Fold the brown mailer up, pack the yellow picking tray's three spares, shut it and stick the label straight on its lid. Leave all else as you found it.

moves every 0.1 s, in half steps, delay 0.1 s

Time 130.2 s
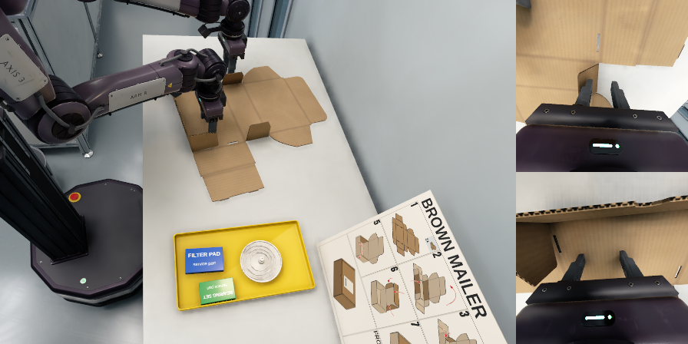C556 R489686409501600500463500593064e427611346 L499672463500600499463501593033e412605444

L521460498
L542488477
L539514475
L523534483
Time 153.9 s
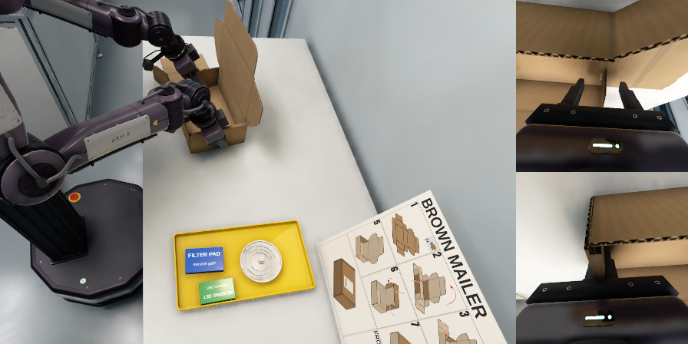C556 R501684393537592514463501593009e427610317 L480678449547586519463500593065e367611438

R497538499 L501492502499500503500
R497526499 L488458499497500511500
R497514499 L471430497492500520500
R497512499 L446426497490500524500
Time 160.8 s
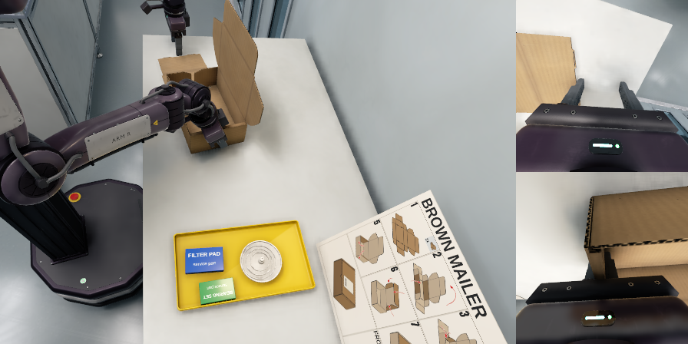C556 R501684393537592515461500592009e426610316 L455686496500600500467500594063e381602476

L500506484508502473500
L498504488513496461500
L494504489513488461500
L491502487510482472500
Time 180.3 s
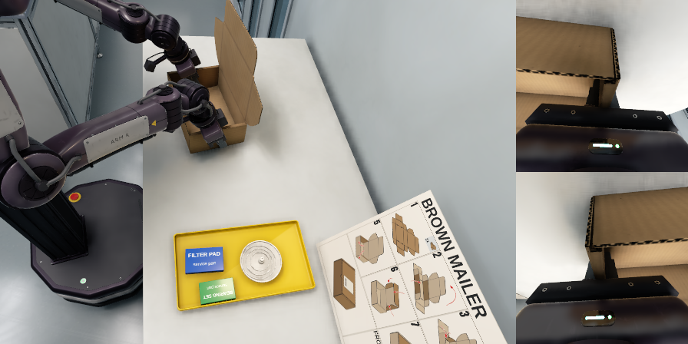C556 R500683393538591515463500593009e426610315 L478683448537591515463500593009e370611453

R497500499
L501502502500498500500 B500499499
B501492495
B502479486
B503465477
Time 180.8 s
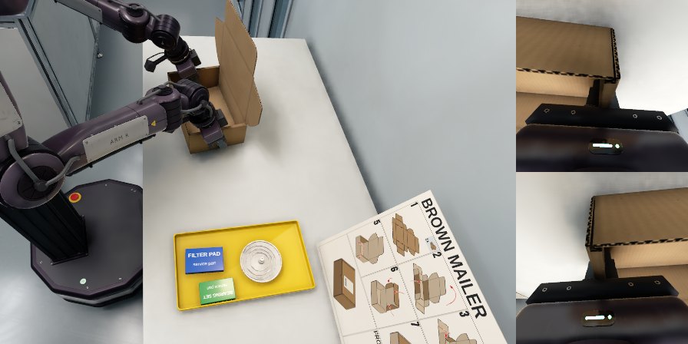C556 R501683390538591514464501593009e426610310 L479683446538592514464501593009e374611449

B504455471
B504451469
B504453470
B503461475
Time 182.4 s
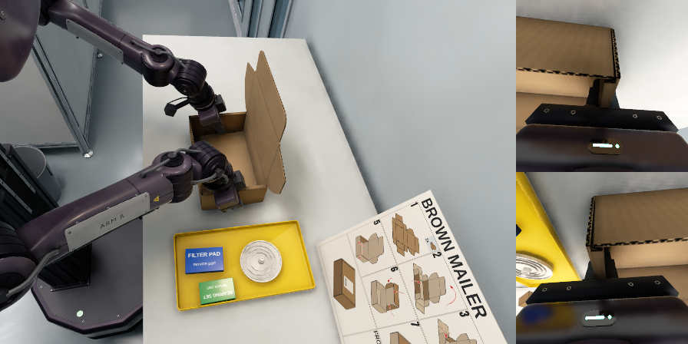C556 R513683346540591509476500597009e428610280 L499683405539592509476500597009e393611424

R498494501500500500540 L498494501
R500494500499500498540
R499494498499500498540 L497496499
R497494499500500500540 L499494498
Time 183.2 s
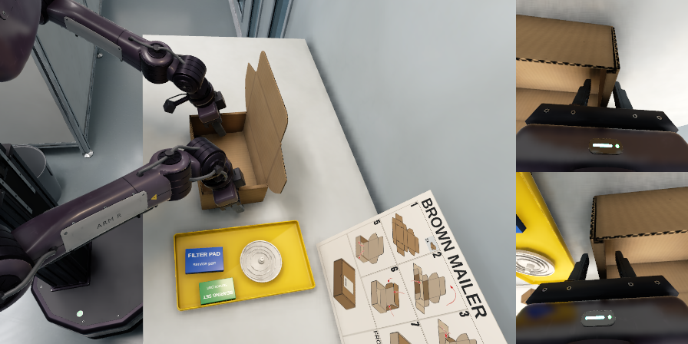C556 R512676346540591510477500597049e426609277 L498676404539592509476500597040e390610426

R476412493500502500540 L476412493503504496500
R486412482501500497540 L475428484508516482500
R503422467502498495540 L475450475516530466500
R522458439502496490540 L479468482518540461500
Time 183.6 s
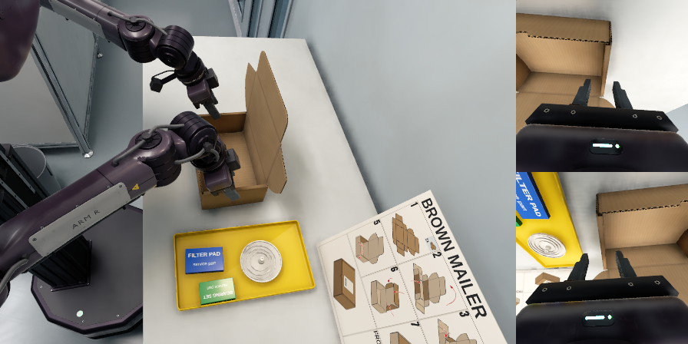C556 R508656343541591510477500597064e420608273 L492659401549587509485498599040e387603443

R535500413502498487538 L487474498515548460500e489438594
R543528402501506497500 L501474520509556466500e482422594
R546540403496512514500 L514476538502562474500e491406598
R554538410490506532500 L527480558492566486500
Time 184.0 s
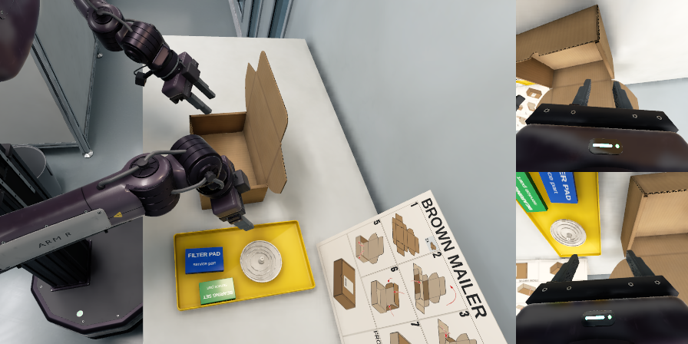C556 R516657324544589510479500598102e412609281 L491652403572569493522487597040e385587464

R555536421490498544500 L535480579489568497500
R539556450493496538500 L540478583488568504500
R522574473496496522500 L540474576490566507500
R505548479 L536464555496562509500
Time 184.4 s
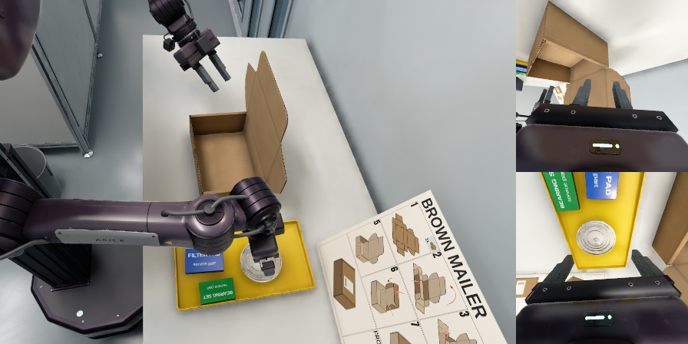C556 R526669310518598505478500598110e429612296 L499648419559565453567492574040e394572476

R496512488498500501500 L534460538498558510500
L536460524500554509500
L541458510503554510500
L538462500506548511500
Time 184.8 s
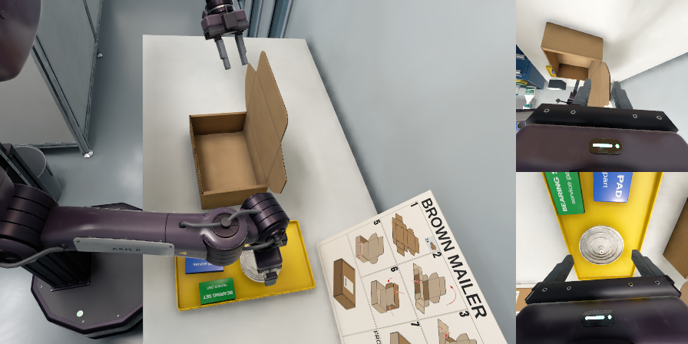C556 R526673308516599504477500597110e429612295 L507640428530568433592498539040e418572473

L525472496506528506500
L506488494504510503500
hold
hold
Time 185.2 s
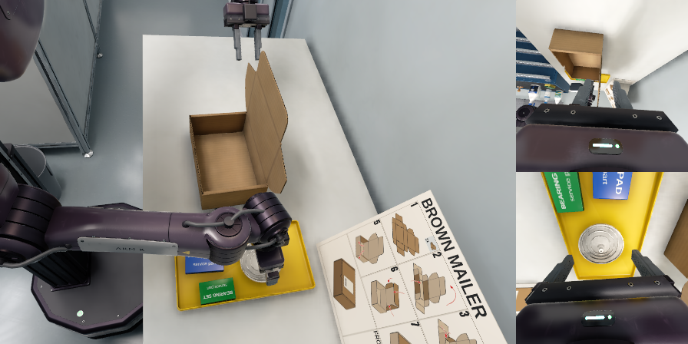C556 R527673308516599504477500597110e429612295 L512636428515571431597501522040e429570471

hold
hold
R504502498 L503498496
R504500498
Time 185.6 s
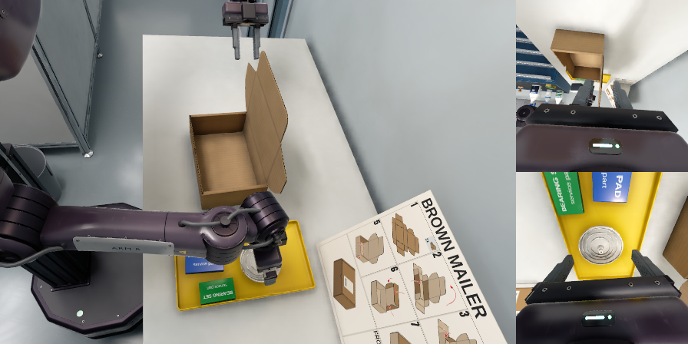C556 R527673309516599504477500597110e430612295 L512636428515571431597501522040e429570471

L497498495
hold
hold
R497502499
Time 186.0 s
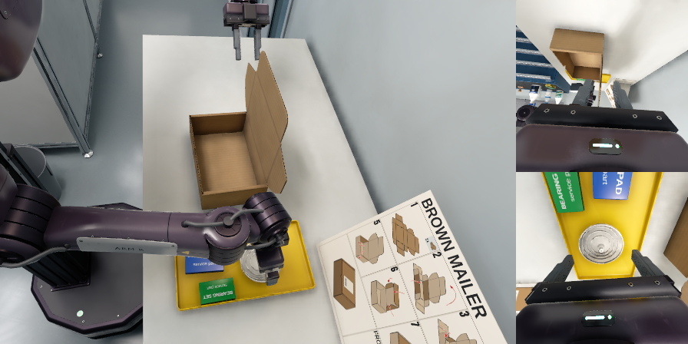C556 R527673308516599504477500597110e430612295 L512636427515571431597501522040e429570471

R499520498
R498534496
R498532496
R498524496
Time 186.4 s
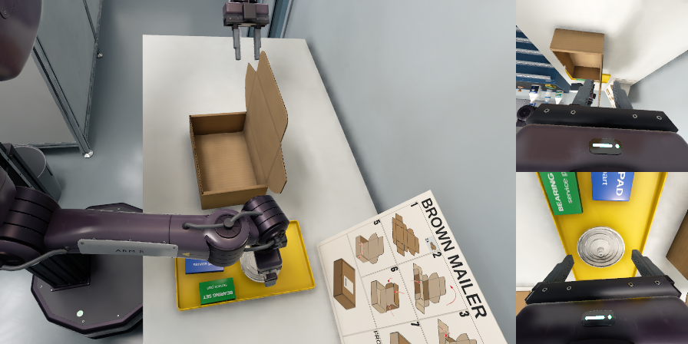C556 R527678308516599504477500597110e430612292 L512636427515571431597501522040e429570471

R499520498
R499518498
R497510499 L497498499
hold
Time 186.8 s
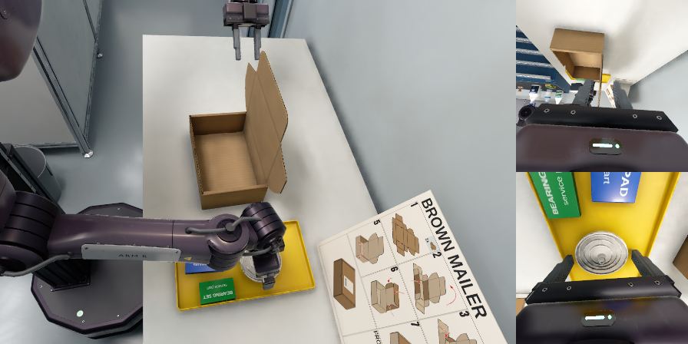C556 R527683308516599504477500597110e431612291 L512636427515571431597501522040e429570471

hold
R498500496
R498500496500500500467
hold
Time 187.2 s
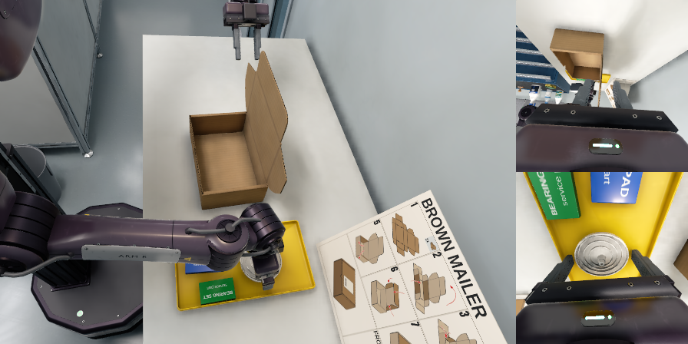C556 R527683308516599504477500597110e431612291 L512636427515571431597501522040e429570471

hold
hold
hold
hold
R497494499
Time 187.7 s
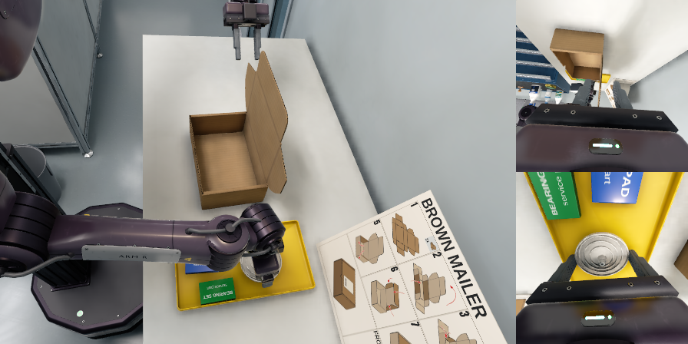C556 R527683308516599503477500597097e431612291 L512636428515571431597501522040e429570471

R498474501
R498448501
R495418503501500497500
R486404512503504496500
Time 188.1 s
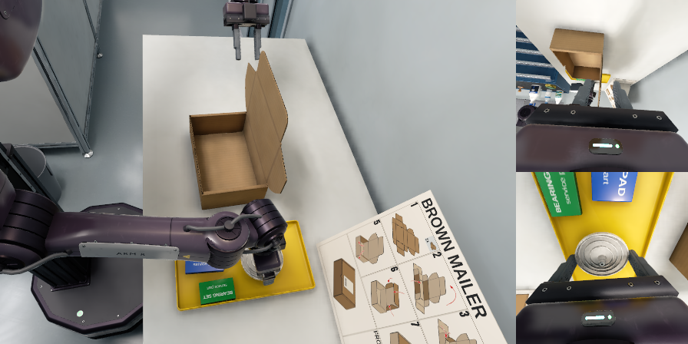C556 R527675309517599504477500597097e429612295 L512636427515571431597501522040e429570471

R461422537502512492500
R435450564502520490500
R426458582500524500500
R433458592499526512500
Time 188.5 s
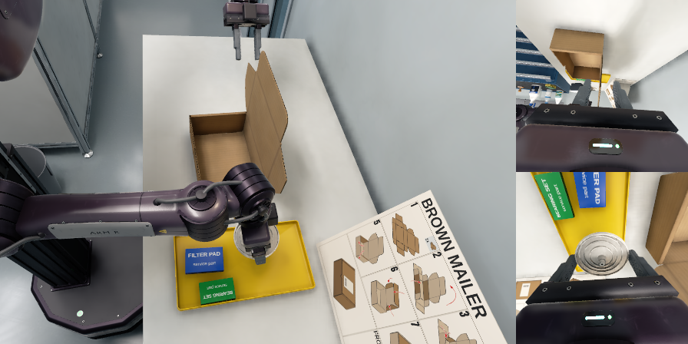C556 R517660319522597502488500599097e417612293 L512636428515571431597501522040e429570471

R452468605499522512500
R468482614499518507500
R477494619502514504500
R482504616502512499500
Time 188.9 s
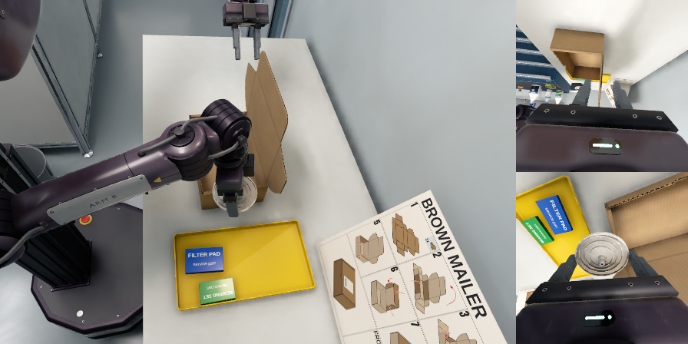C556 R507654343516599498505501600097e426612293 L512636428515571431597501522040e429570471

R486530601502510499500
R489550576502506499500
R493536542
hold
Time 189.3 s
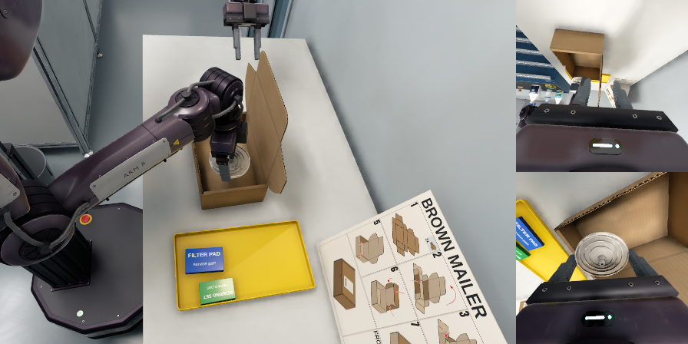C556 R504661363516599497511501599097e435612296 L512636428515571431597501522040e429570471

R501500497502500499500
hold
R499506498
R497540499
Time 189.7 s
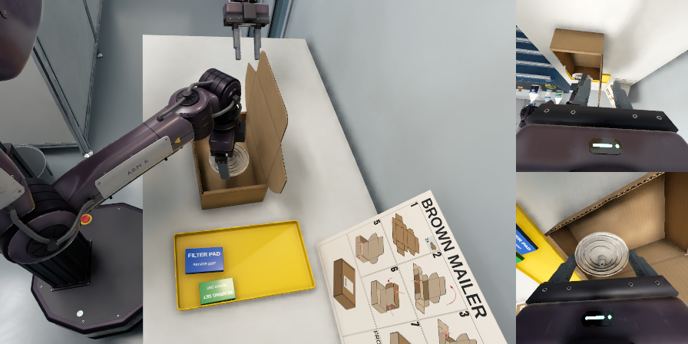C556 R504662364517599498511500599097e435612296 L512636427515571431597501522040e429570471

R497574499
R496582497
R498572496
R498550496
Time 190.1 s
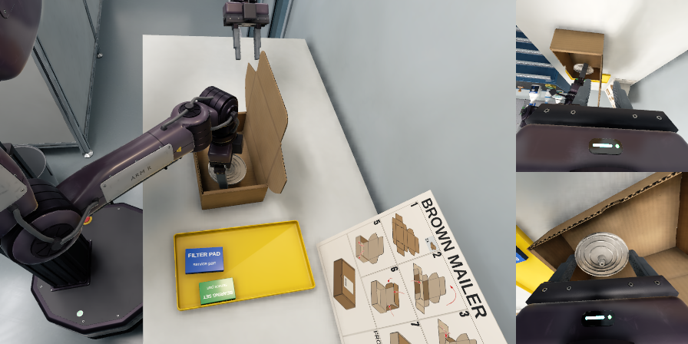C556 R504677364517599498511500599097e437611296 L512636428515571431597501522040e429570471

R497528499e513498502
R497512499
hold
hold
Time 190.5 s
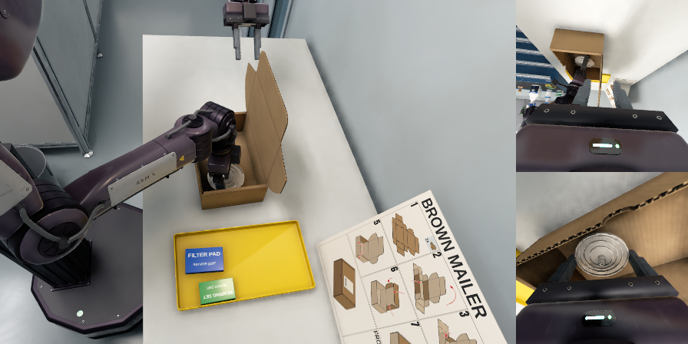C556 R504683364517599498511500599097e438611296 L512636428515571431597501522040e429570471

hold
hold
R496498497
hold
R498498496
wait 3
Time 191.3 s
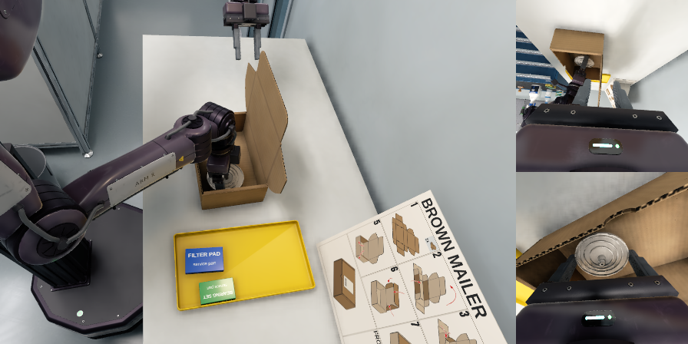C556 R504683364517599498511500599097e438611296 L512636428515571431597501522040e429570471

R499498498500500500510
R499498498500500500509
hold
hold
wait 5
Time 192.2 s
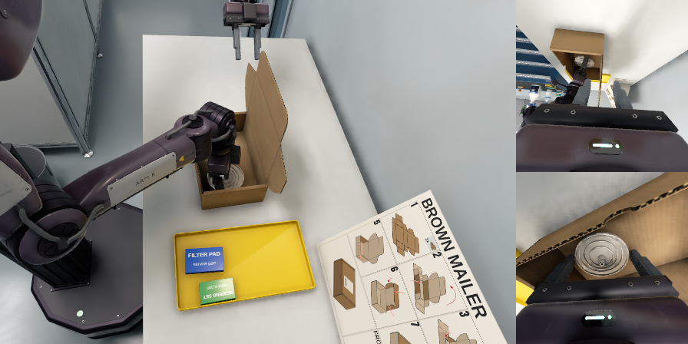C556 R504683364517599498511500599106e438611296 L512636428515571431597501522040e429570471

hold
R498482496
R496454497
R496428497
R498408496
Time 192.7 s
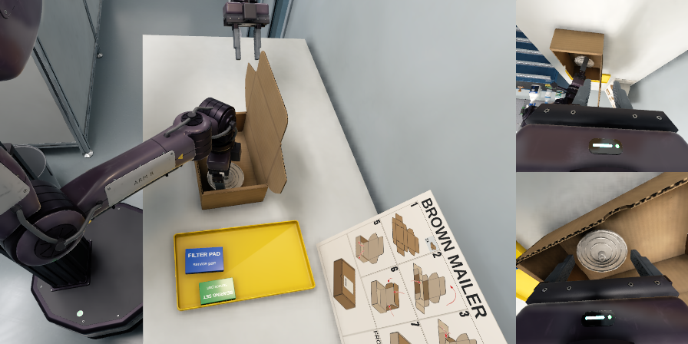C556 R504676364517599498511500599106e436612295 L512636428515571431597501522040e429570471

R497402486500498500500
R497406465
R495432435499496498500
R495466405498492496500
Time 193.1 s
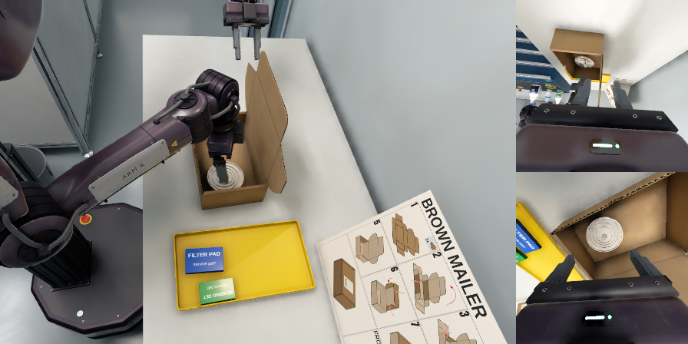C556 R503656359518598499510499600106e430612293 L512636428515571431597501522040e429570471

R494490387499492494500
R492498382499492489500
R486506385499488489500
R478520394499484494500
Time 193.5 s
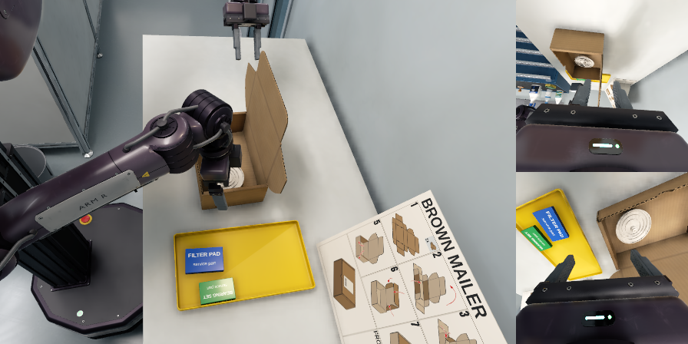C556 R502653334523597500503500600106e413610282 L512636427515571431597501522040e429570471

R471536402500486500500
R466550407500486504500
R469568424498488505500
R480584450497492504500e496492471
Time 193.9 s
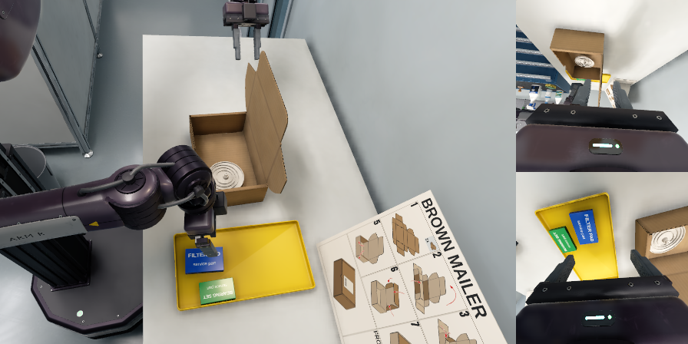C556 R496663313522597503491499600106e397606286 L512636428515571431597501522040e429570471

R491570471e513496461
R496532484e508500482
R495506496500500500500e505500497
hold
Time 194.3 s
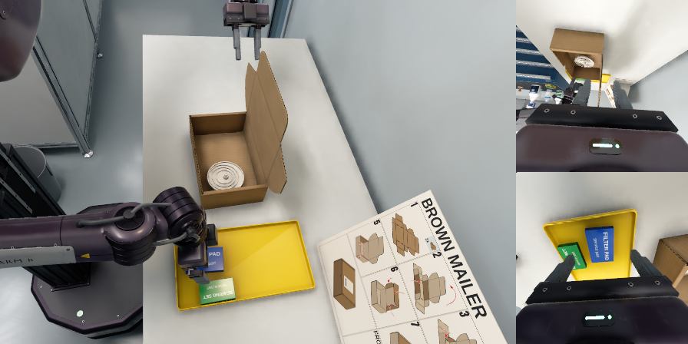C556 R494675308521598502488500599106e398605281 L512636427515571431597501522040e429570471

hold
hold
R499500498500500500463
hold
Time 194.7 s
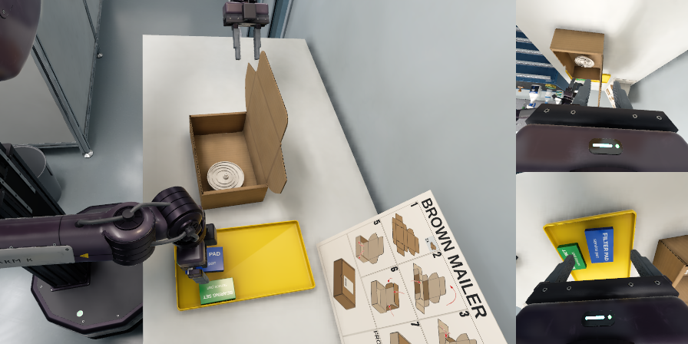C556 R494675308521598502488500599106e398605281 L512636428515571431597501522040e429570471

R499498498
hold
hold
hold
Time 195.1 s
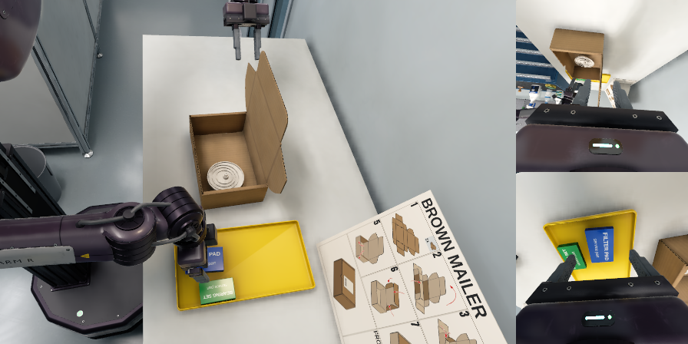C556 R494674308521598502488500599086e398605281 L512636427515571431597501522040e429570471

hold
hold
R499504498
R499520498
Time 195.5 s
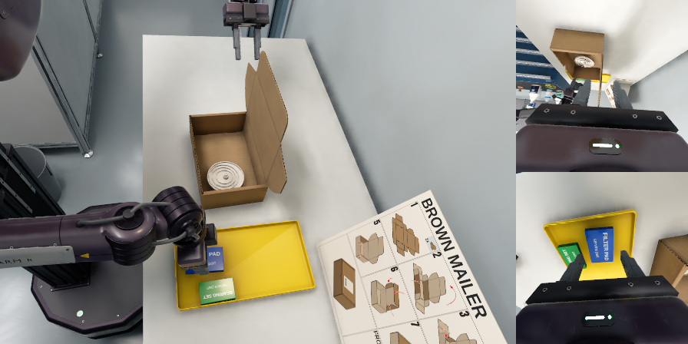C556 R494675308521598502488500599069e398605281 L512636427515571431597501522040e429570471

R501534497500502500500
R500532496
R498524496
R499520498
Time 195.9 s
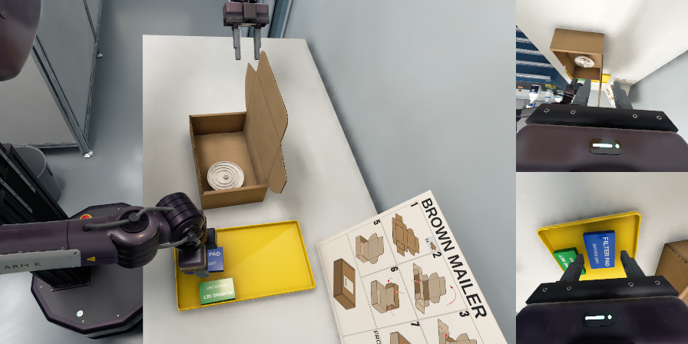C556 R494681308521598502489500599069e400605278 L512636427515571431597501522040e429570471

R499516498
R497510499
hold
hold
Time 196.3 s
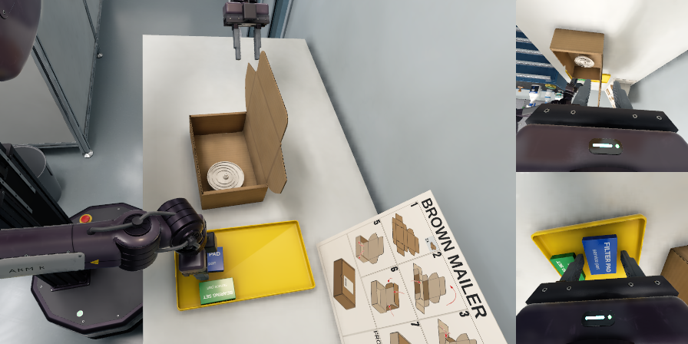C556 R494684308521598502489500599069e401605277 L512636427515571431597501522040e429570471

hold
R499498498500500500464
hold
hold
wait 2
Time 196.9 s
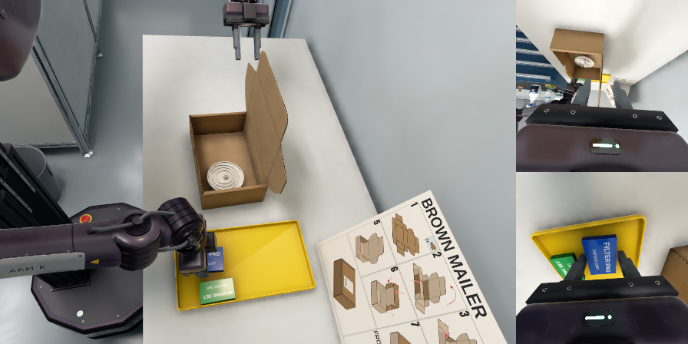C556 R494684308521598502489500599054e401606277 L512636427515571431597501522040e429570471

hold
R499488498
R499466498
R498440501
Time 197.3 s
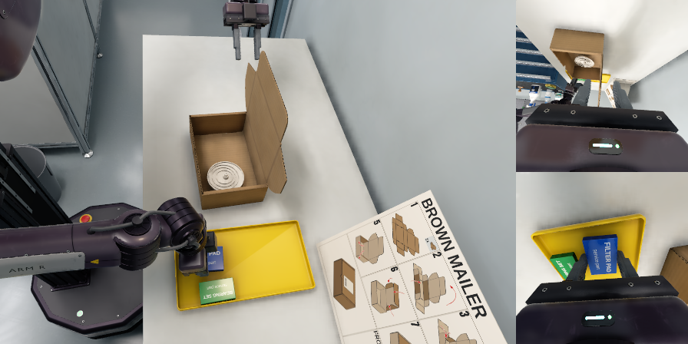C556 R494682308521598502489500599054e400605278 L512636427515571431597501522040e429570471

R498416508
R499408528501504502500
R502414555500508504500
R506428579498510505500
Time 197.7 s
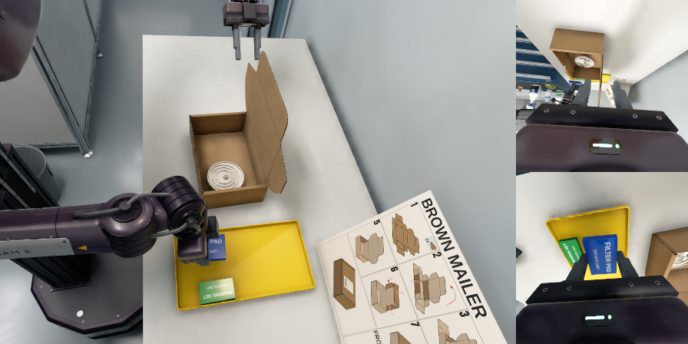C556 R494664313520598502491500600054e398607287 L512636427515571431597501522040e429570471

R506448596500510509500
R502470606499506512500
R498490612500500513500
R503500612500494509500
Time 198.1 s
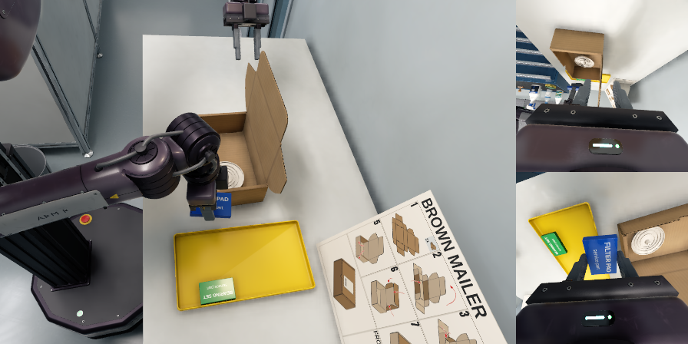C556 R495654335513599499497501600054e413611291 L512636427515571431597501522040e429570471

R510500612503490501500
R516496611502488495500
R519496612502486492500
R521498611504486491500
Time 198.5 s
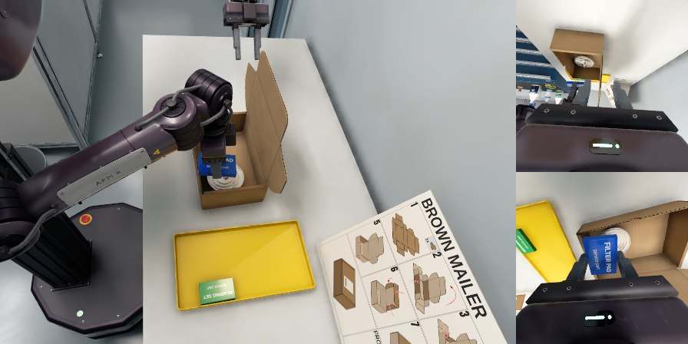C556 R498654361513599500489501599054e430612298 L512636428515571431597501522040e429570471

R522504613504486491500
R519518603502488492500
R515538587503490494500
R510538558504492495500
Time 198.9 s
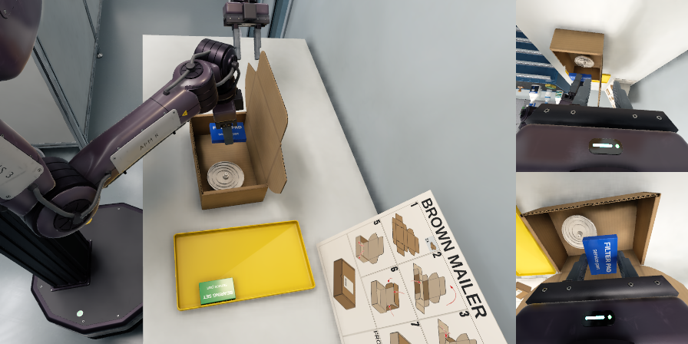C556 R503657384519598502480502598054e444609309 L512636428515571431597501522040e429570471

R503518523
hold
R498498496502500499500
R498500496
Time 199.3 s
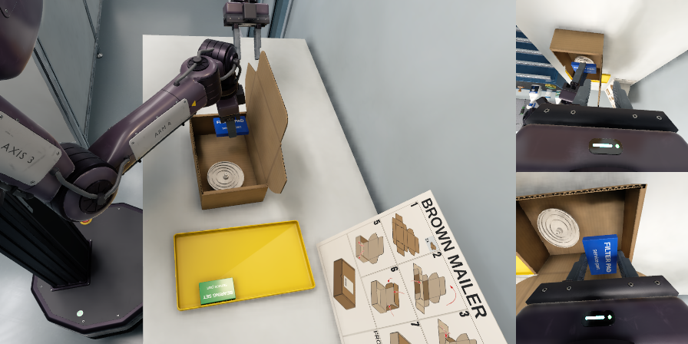C556 R504661390520598504477500597054e446609310 L512636427515571431597501522040e429570471

hold
R499516498
R499548498
R499568498
